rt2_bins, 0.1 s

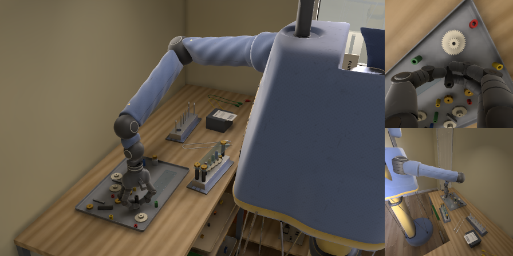R 611 -58 27, 1 0 -100, 68 74 1, 6, tips 0 -16 159, 15 9 159, -15 15 161. Base. Camera -69 1045 1127, 32 -80 -50, -93 -38 1

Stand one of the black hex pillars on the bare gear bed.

0 128 128 128 128 128 128 255 128 128 128 128 128 128 128 128 128 128 128 128
